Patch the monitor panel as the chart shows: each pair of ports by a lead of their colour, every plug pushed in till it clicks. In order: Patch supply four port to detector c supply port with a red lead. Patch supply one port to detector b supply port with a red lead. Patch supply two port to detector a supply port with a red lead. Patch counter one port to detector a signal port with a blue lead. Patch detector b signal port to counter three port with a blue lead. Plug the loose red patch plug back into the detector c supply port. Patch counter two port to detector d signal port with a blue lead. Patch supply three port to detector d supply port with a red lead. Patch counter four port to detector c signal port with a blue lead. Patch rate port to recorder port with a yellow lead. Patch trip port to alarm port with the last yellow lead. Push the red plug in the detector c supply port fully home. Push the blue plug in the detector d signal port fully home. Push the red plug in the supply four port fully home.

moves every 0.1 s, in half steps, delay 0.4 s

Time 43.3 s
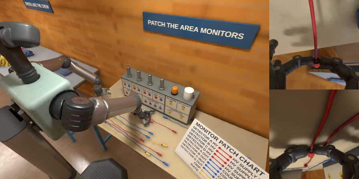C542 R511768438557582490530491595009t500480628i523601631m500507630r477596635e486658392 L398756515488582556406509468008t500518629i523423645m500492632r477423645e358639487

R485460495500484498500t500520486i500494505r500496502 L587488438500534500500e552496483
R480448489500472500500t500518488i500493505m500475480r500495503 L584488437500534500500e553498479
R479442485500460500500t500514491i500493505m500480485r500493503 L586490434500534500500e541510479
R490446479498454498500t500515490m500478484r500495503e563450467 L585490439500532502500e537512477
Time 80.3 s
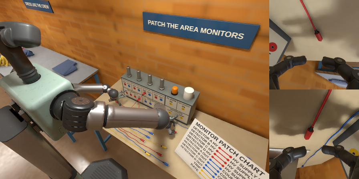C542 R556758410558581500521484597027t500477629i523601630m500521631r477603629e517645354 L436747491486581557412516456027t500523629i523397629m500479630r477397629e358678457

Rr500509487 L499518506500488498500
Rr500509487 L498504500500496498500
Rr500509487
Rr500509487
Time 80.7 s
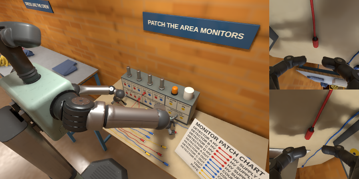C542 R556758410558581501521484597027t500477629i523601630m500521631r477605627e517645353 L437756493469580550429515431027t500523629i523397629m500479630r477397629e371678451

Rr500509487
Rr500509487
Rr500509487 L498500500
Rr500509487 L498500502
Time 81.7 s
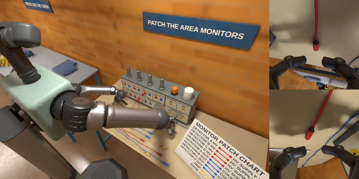C542 R556758410558581501521484597027t500477629i523601630m500521631r477606626e517645353 L437757493467581549431516429027t500523629i523397629m500479630r477397629e374677451

R492518512r500508488 L499510504500524500500
R492526512r500507488 L501514508500532500500
R494524511r500506490 L503516508498534498500
R495522509r500505491 L501518508498532498500
R499518508r500505491 L501522504500526500500
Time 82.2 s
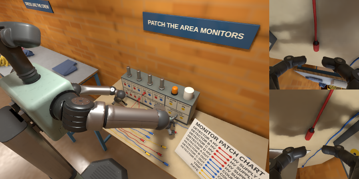C542 R556759410559581501521483596027t500477629i523601630m500521631r477607625e517645354 L437758493470581551428516432027t500523629i523397629m500479630r477397629e373677451

R501516506r500504493 L498526502500514500500
R501514506r500503494 L498526500500506500500
R501514506r500502495 L500522500
R501508506r500502495 L500514500
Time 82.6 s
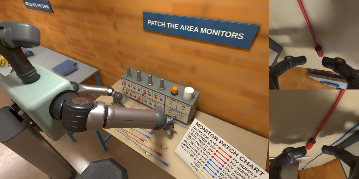C542 R554764411560580502521483596027t500477629i523601630m500521631r477610622e514649356 L438761495483581556414516451027t500523629i523397629m500479630r477397629e368676456

R501504506r500501496
Rt500500501r500501496
Rr500500497 Lt500500501
Rr500500497
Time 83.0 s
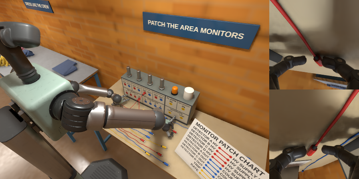C542 R554767411560580502520482596027t500477628i523601630m500521631r477611620e513651357 L438767495487581558411515458027t500523629i523397629m500479630r477397629e369675456

Rr500500497
Rt500503501i500501499m500496500r500495505 Lt500497501m500503501
Rt500504501m500495500r500494506 L498506500t500496500m500505500
Rt500504501m500495500 Lt500496501
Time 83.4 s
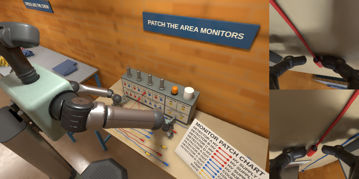C542 R554767411560580502520483596027t500477628i523601630m500521631r477610621e513651357 L438767495487581557411515458027t500523628i523397629m500479630r477397629e370675456

Rt500503501m500495500r500499501 L500506500m500505500
Rt500503501m500495500 Lt500497501m500505500
Rm500495500 Lm500505500
Rt500503500m500495500r500503497 Lt500497501m500505500
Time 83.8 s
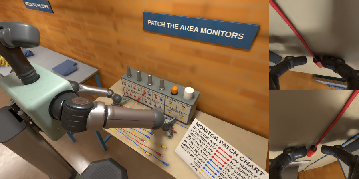C542 R554767411559580501520484597022t500479628i523601631m500519631r477603628e512651358 L438767495486581557411515458024t500522628i523397629m500481631r477397629e369675456

Rt500504500m500495500 Lt500497501m500505500
Rt500504500m500495500 Lt500496501m500505500
Rt500500499m500498498 Lm500505500
Rt500502498i500500499m500494496r500501499 Lt500499500i500501501m500502498
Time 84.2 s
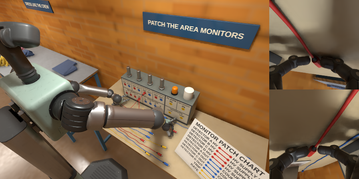C542 R554767412559581500521484597014t500482629i523601631m500513631r477600632e512651359 L438767495486581557411515458015t500519628i523397629m500486631r477397629e369675456

Rt500503497i500496503m500491494r500498502 Lt500498499i500503503m500505496r500503503
Rt500504498i500494505r500495504 Lt500496498i500506505m500508494r500506505
Rt500505498i500494505m500491495r500494505 Li500507505r500506505
Ri500495503r500494505 Lt500495499i500506505m500509496r500506505
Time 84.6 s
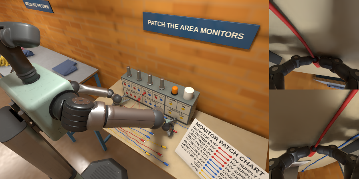C542 R554767412559581500521484597010t500483629i523601631m500511632r477599632e512651359 L438767495486581557411515458010t500517628i523397629m500490632r477397629e370675456

Ri500496503r500495504 Li500506505r500506505
R498502498i500496502m500491495 Li500507505r500506505
Rt500506498i500494504r500498502 Lm500508495r500506504
Ri500495503
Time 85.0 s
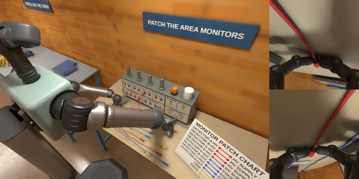C542 R555768412559581501521484597010t500483628i523594637m500510631r477595636e512651359 L438767496486581557411515458010t500518628i523403634m500490630r477402633e369675456

Ri500493504 Li500506504r500503502
Rt500507497i500495503m500489494r500499500 Lt500494498i500507504m500510494r500504502
Rt500512493m500481488 Lt500489495i500505503m500517488r500502501
Rt500518488i500496503m500473479r500498501 Lt500483490m500525479
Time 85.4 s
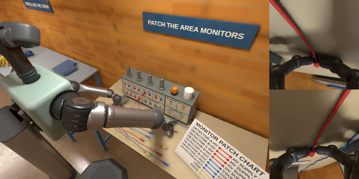C542 R555768412559581501521484596009t500483629i523591638m500510631r477589640e512651359 L439767496487581557411515458009t500518628i523408638m500491631r477409638e369675456

Rt500519487i500495503m500472477r500496502 Lt500481489i500506504m500527477r500503502
Rt500520487m500471477r500495503 Lt500480488i500507504m500528476r500504502
R497496496i500497502r500495503 L496500499m500528477r500504502
R495488497498498500500t500521486i500495503r500495502 L495492497
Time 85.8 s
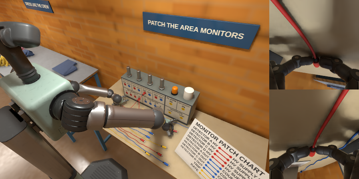C542 R554767412559581501521484596009t500483629i523590639m500510631r477588640e512651359 L439767496487581557411516458009t500518628i523410639m500491631r477413641e369675456

R491474495498492498500m500472477r500497501 L497480492500504500500i500507504r500503501
R484458493500484498500t500519486m500475481r500497501e524464477 L496470489500510500500i500507504r500503501e484494513
R471448483500474500500t500517489i500496502m500480487r500495502 L494458479500520502500t500483489i500506503m500526480r500504502
R456448471498466500500t500511494i500496502m500490495r500494502 L495450468500528502500t500486491i500506503m500521485r500506503
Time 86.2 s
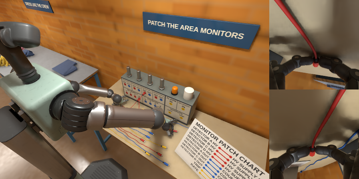C542 R554767412559581501521484596007t500484630i523588640m500508630r477583643e512651358 L439767495487581557411516458008t500517629i523411640m500491631r477417643e369675456

R444460447498468498500t500512493i500497501m500487493r500497501 L479460449498530502500t500489493m500517489r500506503
R434474422498474498500t500514491m500484490 L462470434498526502500t500487492i500503501m500519487r500503501
R429484409496478501500t500516489i500498500m500481487r500502499e514464429 L448480422500522502500t500485490i500501500m500522484r500500499
R434488414496480501500t500518488i500497501m500479484e506474432 L448486424500518502500t500484489m500524482r500498499
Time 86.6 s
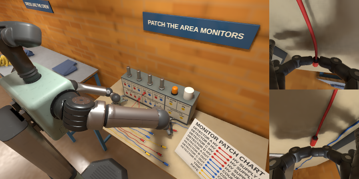C542 R551760411559581507509484598000t500488628i523584643m500500626r477579645e518644352 L439761493492581558408516465008t500517630i523419644m500491631r477420644e364675459

R461494450t500519486m500478482e501490457 L466494455498510502500t500482487m500526479
Rt500515489i500493503m500482485r500496502 Lt500480486m500528477
Rt500511492i500493503m500486490r500493503 L500502502500500502500t500481486m500527478
Rt500507495i500493503m500492494r500493503 Lt500485490i500502501m500523484r500502501
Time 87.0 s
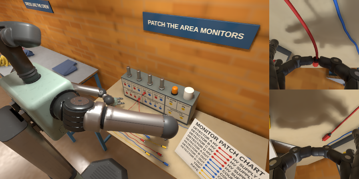C542 R538753396556581517489487598000t500488629i523580644m500501627r477576646e523634335 L432754479503581558402514484008t500517630i523423646m500491631r477425646e350675462

R498498498t500503497i500493503m500498498r500493503 Lt500488492i500504502m500518488r500504501
Rt500499499i500496501m500503501r500497501 Lt500490494i500503501m500515491r500502501
R496496499t500498499i500504498m500503502r500505498 Li500500499r500499500
Rt500496500i500512495m500507503r500513495 Li500498499
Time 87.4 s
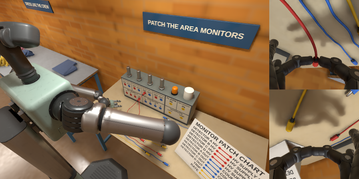C542 R533753389555581519484487598000t500489629i523574647m500501628r477574647e523633330 L428753474504581558401513489008t500517630i523423645m500491631r477423646e346676462

Rt500491501i500521490m500514503r500519491
Rt500488501i500525486m500518502r500519490
Ri500516491m500515501r500518489 L498498500i500499500r500499499
R498498498i500513491r500516489
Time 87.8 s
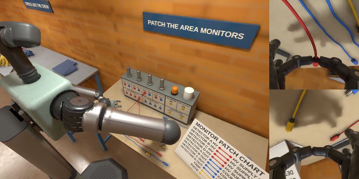C542 R533753389555581519484487598000t500488629i523569648m500503628r477569648e523633329 L428753473504581558401513489008t500517630i523426647m500491632r477425646e346676461

Ri500508493m500503500r500511491
Rt500499500
Rr500503497
Rt500501500i500503498m500499500
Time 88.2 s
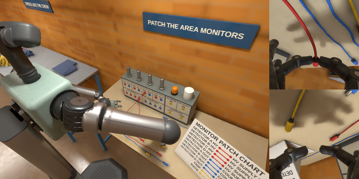C542 R533753390555581519484488598024t500478629i523595636m500520631r477591638e523633329 L428753474504581558401513489008t500517630i523423646m500491632r477424646e346676461

Ri500502498
Ri500504496
Rt500501500i500502498m500499500
R496498501 L496498501
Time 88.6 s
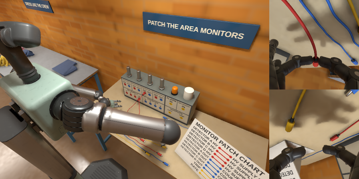C542 R533753389555581519484487598030t500475629i523599632m500523631r477602630e523633329 L428753474504581558401513489008t500517630i523423646m500491632r477423645e346676461

R496500513500504500500 L489500506500496500500
R495502531500510500500 L478502514500490500500
R492504556498516500500 L464504525500482502500
R489506577498522498500 L451504533500478502500
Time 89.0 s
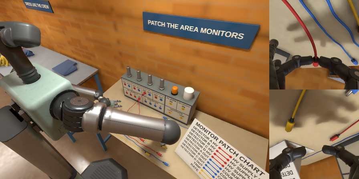C542 R533753389555581519484488598028t500476629i523602630m500522631r477602629e523633329 L428753474504581558401513489008t500517630i523423646m500491632r477423645e346676461

R488508593496526499500 L444506538498474502500
R485510602496530501500e455566613 L444506538498472502500
R486510594496530501500 L445506536500474502500
R486508584498526500500 L449504533500476502500
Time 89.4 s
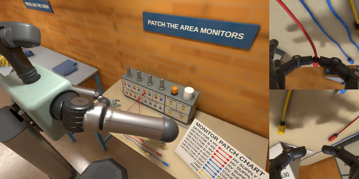C542 R533754396556581516490488599027t500477629i523602629m500521631r477602629e522637335 L424754477499581558402512482008t500517630i523423646m500491632r477423645e344677460

R488506561498518500500 L458502528500482502500
R492502538498512500500 L471502517500488502500
R495500517 L485500507500492502500
hold
